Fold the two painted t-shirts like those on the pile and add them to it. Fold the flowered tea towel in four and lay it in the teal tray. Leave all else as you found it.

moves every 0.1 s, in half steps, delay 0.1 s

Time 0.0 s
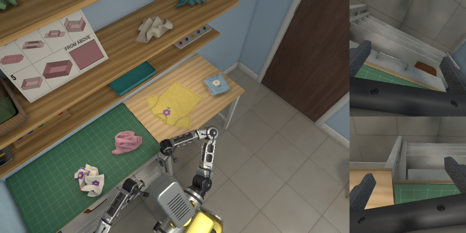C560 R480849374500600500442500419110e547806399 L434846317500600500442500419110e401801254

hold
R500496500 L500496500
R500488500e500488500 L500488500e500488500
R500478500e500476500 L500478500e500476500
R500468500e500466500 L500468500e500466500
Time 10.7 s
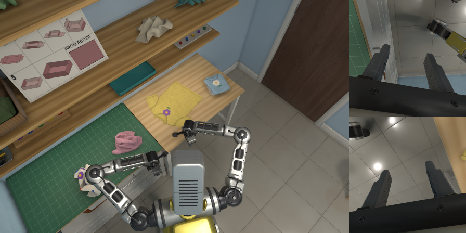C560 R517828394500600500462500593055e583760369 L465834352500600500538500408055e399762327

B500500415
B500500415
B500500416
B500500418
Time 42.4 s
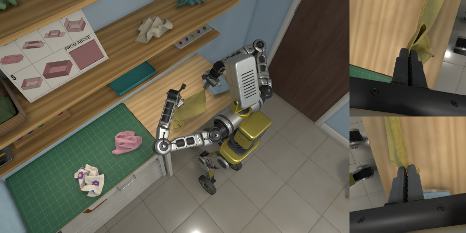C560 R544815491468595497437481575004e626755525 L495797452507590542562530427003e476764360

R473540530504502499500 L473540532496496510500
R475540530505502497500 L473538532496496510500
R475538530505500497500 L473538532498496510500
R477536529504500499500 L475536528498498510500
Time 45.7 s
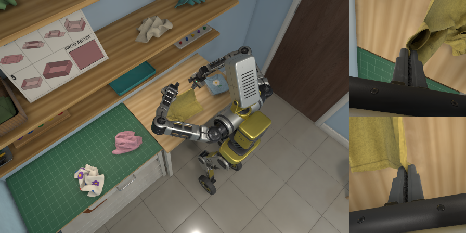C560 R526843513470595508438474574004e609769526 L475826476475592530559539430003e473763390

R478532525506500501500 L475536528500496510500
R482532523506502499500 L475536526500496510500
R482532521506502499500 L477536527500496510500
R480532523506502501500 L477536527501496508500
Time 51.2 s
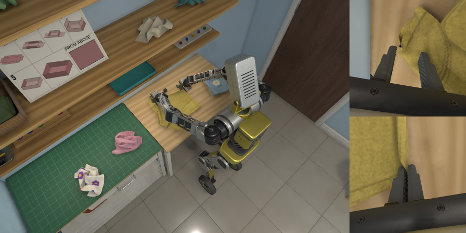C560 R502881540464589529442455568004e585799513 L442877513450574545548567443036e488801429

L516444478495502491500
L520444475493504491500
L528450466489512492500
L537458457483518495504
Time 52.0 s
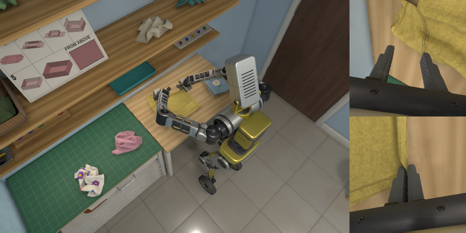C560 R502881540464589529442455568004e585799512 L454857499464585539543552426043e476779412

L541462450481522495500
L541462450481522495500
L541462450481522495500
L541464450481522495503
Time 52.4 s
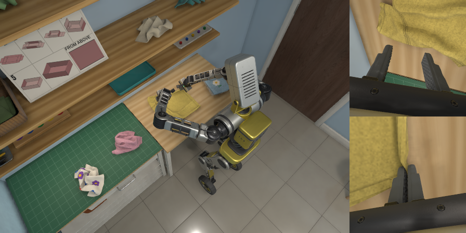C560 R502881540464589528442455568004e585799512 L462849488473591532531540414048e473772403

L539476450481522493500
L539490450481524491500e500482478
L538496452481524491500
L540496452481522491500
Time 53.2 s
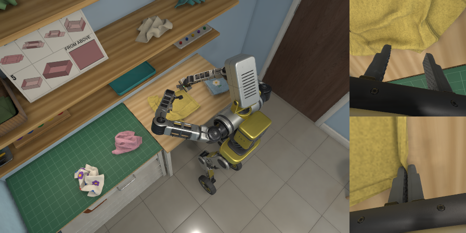C560 R502881540464589529442455568004e585799513 L480842466491599513501513401054e472766391

L536494451483522491500
L534494455483520491500
L523498471489512494500
L508500491
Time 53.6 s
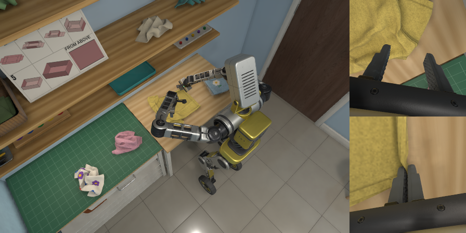C560 R502881540464589529442455568004e585799513 L487841456499600502485502401054e472765387

hold
hold
L474514510503514505500
L446528522505526509500e498508510
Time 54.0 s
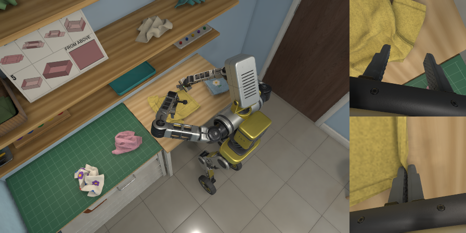C560 R502881540464589529442455568004e585799513 L488841454500600500483500401054e472765387

L433534526505530509500e498512512
L435532526507530509500e498516512
L435534524506530511500
L435532526506530511500
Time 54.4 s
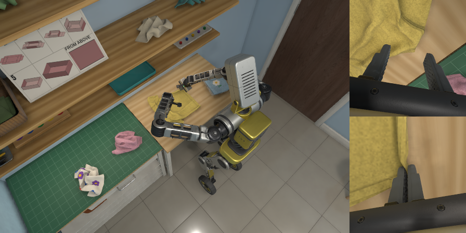C560 R502881540464589528442455568004e585799513 L476848459494600504463502407054e472768390

L435532526506530511500
L435532526506532511500
L437532526506532511500
L437530526508530511500
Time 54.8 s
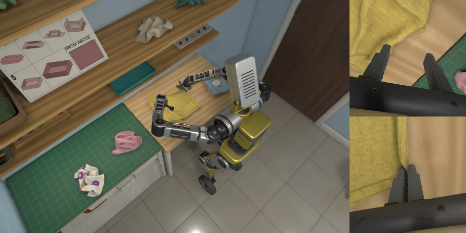C560 R502881540464589529442455568004e585799513 L461855465488599511442502418054e471773393

L437530526508530511500
L442530523507528509500
L463518514503518507500
hold
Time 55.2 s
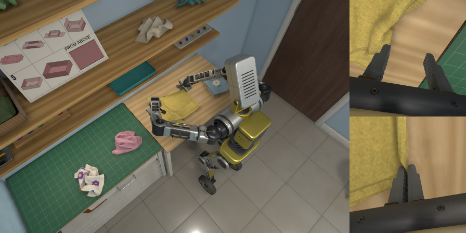C560 R502881540464589529442455568004e585799513 L448862470484597519425501433054e471779396

hold
L500500500
hold
L501504504500500500495
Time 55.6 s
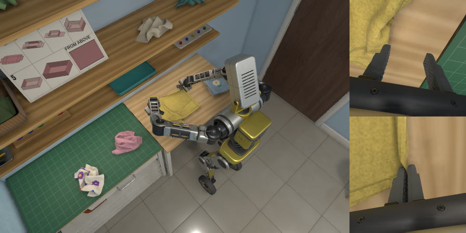C560 R502881540464589529442455568004e585799513 L446862471483597520423500436054e471780396

L513524520498500498500
L524546538497500495493
L527558547495500495500
L525554545494500497500
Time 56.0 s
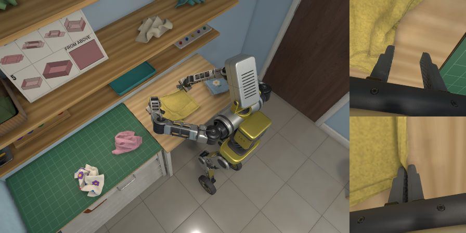C560 R502881540464589529442455568004e585799513 L449868475485597518423500436042e473783402

L518540529
L506526511
L500520502
L500522500
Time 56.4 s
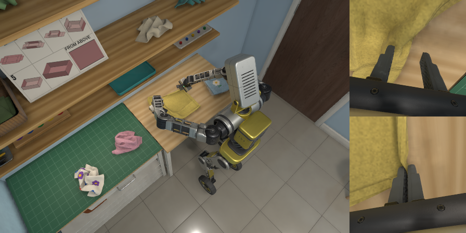C560 R502881540464589529442455568004e585799513 L453877482486598516424500436042e476789411

L500522500
L502520500
L502520502
L500518502e506504513
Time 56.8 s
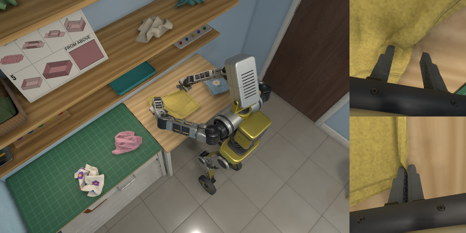C560 R502881540464589529442455568004e585799513 L453882482486598516423500436042e477792413

L500512500e503502509
hold
hold
hold
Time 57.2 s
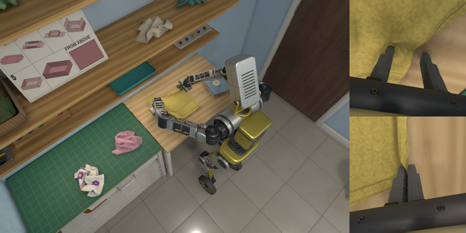C560 R502881540464589529442455568004e585799513 L453883482486598516424500436041e478793414

L502506498498500500493
L500506498
hold
hold
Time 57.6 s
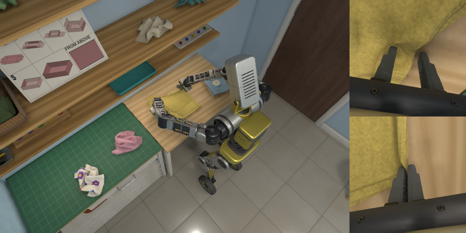C560 R502881540464589529442455568004e585799513 L453883482487598516423500436035e478793414

L498506498500500500493
hold
L497504495
L497506495498500502490
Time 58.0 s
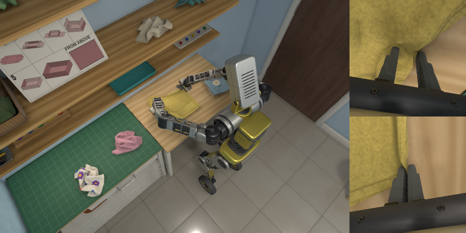C560 R502881540464589529442455568004e585799513 L453883482487598517423501436028e478793414

L497506495498500502490
hold
L497506495500500500493
hold
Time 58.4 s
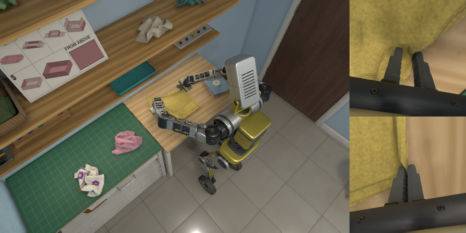C560 R502881540464589529442455568004e585799513 L453883482487598516423500436018e478793414

L497506495
L497506495498500500495
hold
hold
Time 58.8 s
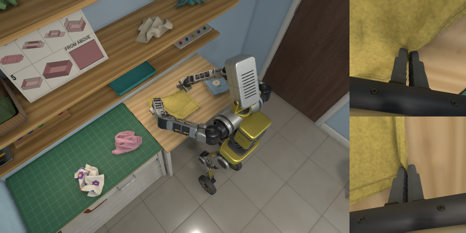C560 R502881540464589529442455568004e585799513 L452883482487598517423501436006e477793413

hold
L497506495
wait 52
L497506495
hold
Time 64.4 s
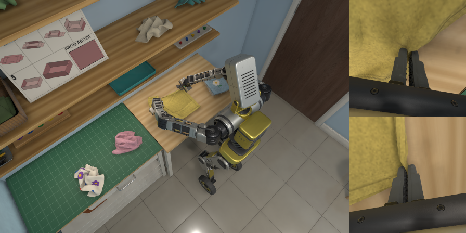C560 R502881540464589529442455568004e585799513 L452883482487598517423501436006e477793413

hold
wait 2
L495496495
L493486495
L490480496500500502495
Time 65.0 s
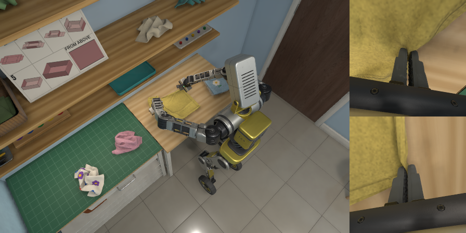C560 R502881540464589529442455568004e585799513 L451883481487598516423501436005e477793413

L490480498
L486490498
L482498497
L481504495
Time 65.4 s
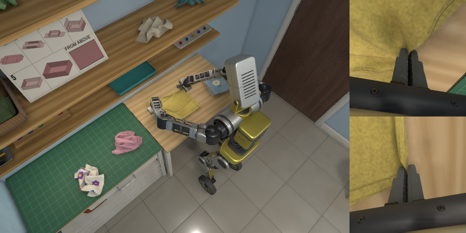C560 R502881540464589529442455568004e585799513 L449880481486598516423500436003e476791412

L481506495
L481506495
L483504495
L488502496
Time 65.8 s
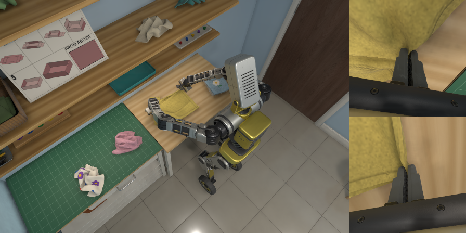C560 R502881540464589528442455568004e585799513 L444881480486598516423500436003e477793412

hold
L498500500
hold
R500500500500500500512 L500500500500500500512
R500496500 L500498500
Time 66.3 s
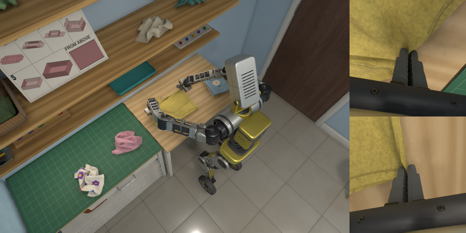C560 R502881540464589528442455568006e585799513 L443881479486598516423500436003e477793412

R500494500502500500515 L500496500500500500519
R500492500
R500488500500502500504 L502492500500498498504
R505468497498502498500 L507470497499490496500
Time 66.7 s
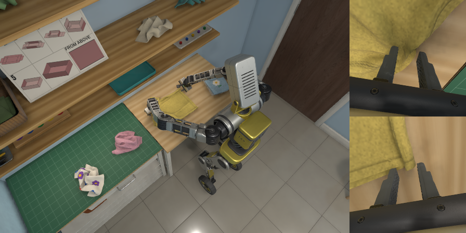C560 R502880540464589529442454568034e585798513 L443880479486598516424500436035e477793412

R508446491497500495504 L511448496499482496504
R508432489495500493500 L515438494499478494500
R510438487495502493500e510448512 L518442491499476494500
R517458483495502493500e508462511 L525462486499474494500
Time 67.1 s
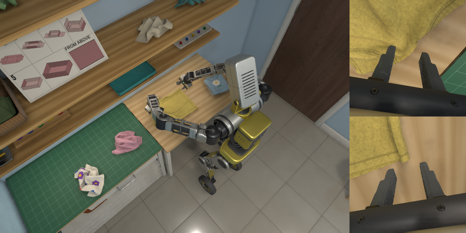C560 R504868538467591527441458569038e587791516 L446869478488598514433503426039e475787409

R523480473493500491503e511474508 L535482481499470494500
R525492470493500491500e511482508 L540492480499468494500
R525492470493500491500e513486508 L539490482499468496504
R527492470493500491500 L540494478499470494500
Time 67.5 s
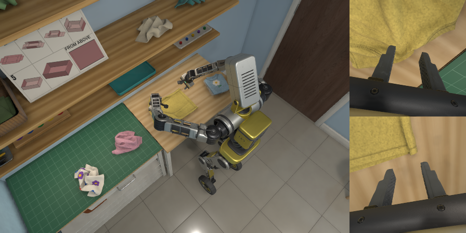C560 R509863533473593523439465571041e589784518 L454865474489599511452504413039e473781405

R525488472493502493503 L540490480501470494500
R527490470493502491500 L540492478499468494500e498478488
R527490470493500491500 L540492480499468494500e499478492
R525492470493500491500 L541492482499468494500e498488488
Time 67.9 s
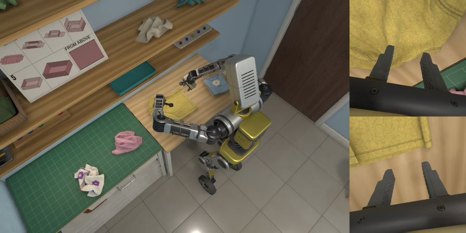C560 R514861526479596519438472573044e592781520 L462863470491599508474506404043e472777401

R525492470493500491500 L542492480499468494504e498490488
R525490470493500493500 L540490480499470496500e498488486
R527490470491502492504 L540492478499470496500e498490486
R527490470493502491500 L540492480499468494500
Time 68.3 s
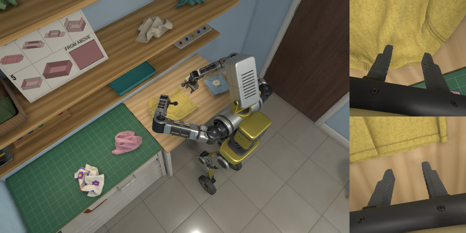C560 R520859520485598514437480575044e594778521 L471861465493600506497506400047e472774398

R525490470493500491505 L540492480499468494503
R525490470493500491500 L540492480499468494500
R527492470493500491500 L542494480499470496500
R527500468493500493500 L540504478499470496500
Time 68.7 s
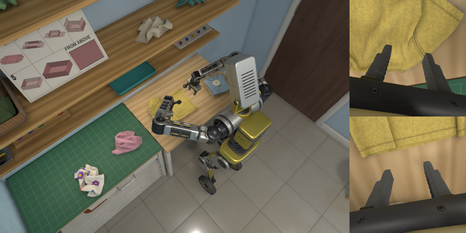C560 R526857513492599509436488576049e596776522 L480859461496600504521505402050e472772395

R526506468495500495500 L541516474499470496500
R526510466495500495500 L541524472499472496500
R528512466495500495500 L541524472496472497500
R528514466495500495500 L541524472496472497500e497522493
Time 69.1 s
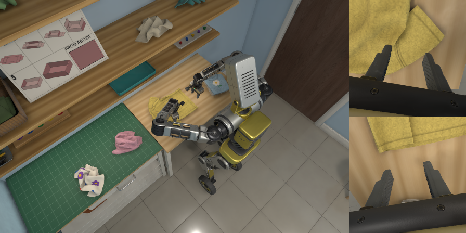C560 R532858506496600505435493576049e598776523 L489863456498600503542503409050e471773393

R526512468495500495500 L541522474498472498500e497528491
R526512468495500495500 L539522474498470498500e499522496
R525510470495500495500 L538520476499472496500e500514500
R517506481 L525514484498484498500
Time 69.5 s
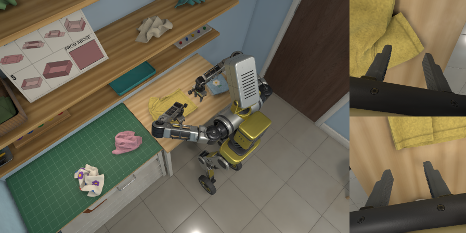C560 R537860499499600502435498576049e599777523 L497867450499600501559501419050e471778392

hold
hold
hold
R488532488493500507500 L498516500505500493500
R474564475488500512500e488542496 L498534500512500486500e499512484
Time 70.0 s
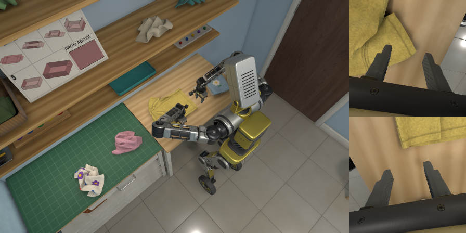C560 R539861497500600501435500576049e599777524 L500869448500600500564500424050e471779393

R470576473487500516500e489526494 L496542497515500484500e497526467
R472570475487500516500e495552495 L496538497512500486500
R483552483492500509500 L498532498508500491500
R494532497 L500522502
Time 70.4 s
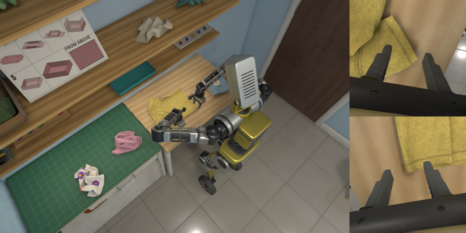C560 R533876491490599491435500576049e597787522 L499877448510599509565500424050e470784387

R500520502 L500520500
R500518500 L500520500
R500520500 L500520500
R500520500 L500518500
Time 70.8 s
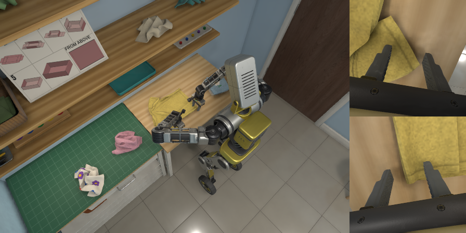C560 R532881491489599490435500576049e596791522 L499882448512599510565500424050e471786387

L500512500
hold
R500502500
R500502500
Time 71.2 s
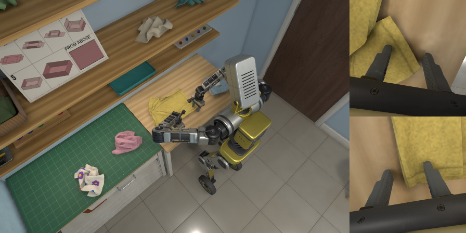C560 R532884491488599490435500576049e596793521 L499884448511599510564500424050e471788388

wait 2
R500502498500500500488 L502502498500500498487
R502502498500500500475 L503502496500500498475
R503500496
R503500496498500500490 L503502494498500500490
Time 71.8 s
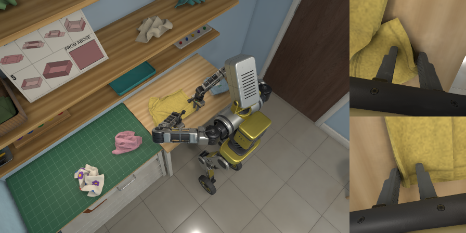C560 R533884491488599490435500576025e596793521 L499884448512599511565501424025e471788388

R502502498498500500490 L503502494498500500490
R502502498500500500493 L503502494498500500492
R503502496500500500493 L503502496500500500492
R503502496500500500495 L503502496500500500495
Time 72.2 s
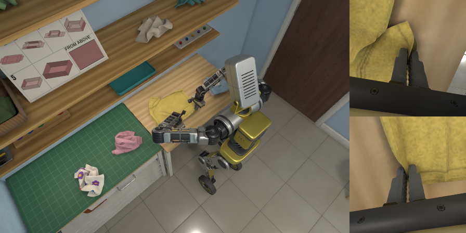C560 R533884490488599490435500576006e596793521 L500884447512599510564500424004e471788387

hold
hold
hold
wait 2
R509496495 L505494485
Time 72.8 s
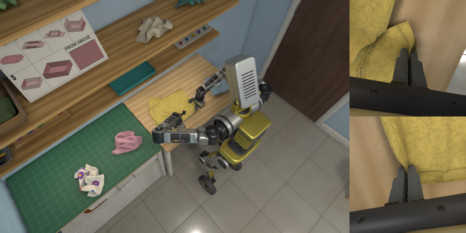C560 R533884490488599490435500576003e596793521 L500884447512599510564500424002e471788387

R515490492500500498500 L511488471498500502500
R518486491502500498500 L511482467
R520486491502500498500 L511482469498500502500
R522492487502500498500 L513486468496500499500e503506468
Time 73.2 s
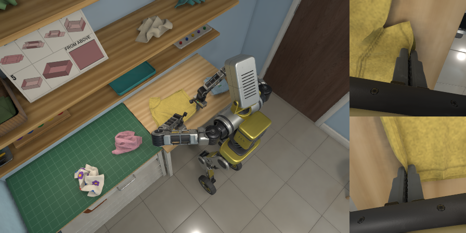C560 R537882488489599491435500576003e598791522 L502881441511599510565500424002e470787383

R523496481501500496500 L516490466494500499500e504514464
R524498480501500496500 L516492464494500499500
R524500480502500498500 L518492464494500499500
R523498481502500498500 L518492466494500499500
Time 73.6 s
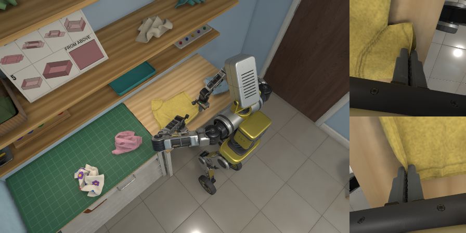C560 R541881485491599492435500576003e598789523 L505879435511599506564498424002e471788376

R523498481503500496500 L518492466494500499500
R523498481 L515484472
R522498479 L513476480496500499500
R520498479 L510474485496500499500
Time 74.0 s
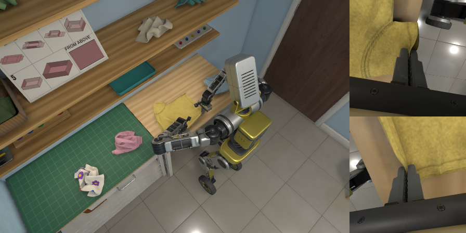C560 R547880480492599493435500576003e599789523 L509876427512599503565494424002e472787371

R520498479500500498500 L510474485496500499500
R520498479 L511474484496500499500
R517496481502500498500 L510476485496500499500
R512498488 L508484491
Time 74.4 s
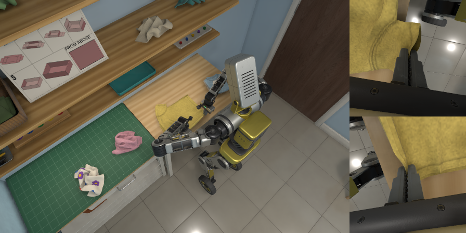C560 R550880476493600494435500576003e599789523 L511871424512599500565492424002e472785367

hold
hold
hold
hold
R497494504498500500500 L492490509
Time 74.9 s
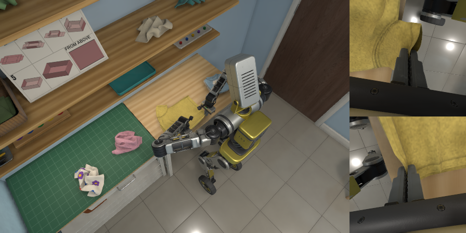C560 R552880474493600495436500576003e599789523 L512869423512599499565492424002e472785366

R494488509496500497500 L487480518
R492486511496500497500 L484476524
R492486509496500497500 L484476522
R494486509497500495500 L484476522
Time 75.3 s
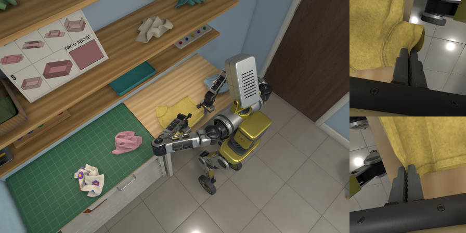C560 R551877476495600492436503576003e600788524 L509865427512599499565492424002e472783368

R494486509497500495500e502488502 L484476522
R492490511494500497500e500488502 L482480525498500498500e494484523
R492492513494500497500 L477486529496502497500e496484528
R492494515495500495500 L477488531496500497500
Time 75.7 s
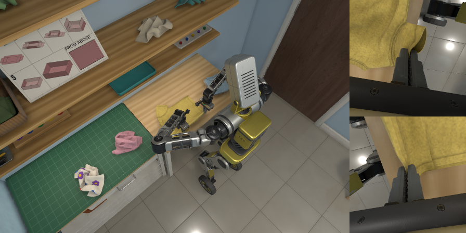C560 R549875478497599489436506576003e600785524 L506860432513599499565491424002e472781370

R490494513495500495500 L477488531496500497500
R492494513495500495500 L477488531496500497500
R492496513493500495500 L477490531496500497500
R490498513493500495500 L477496531495500495500
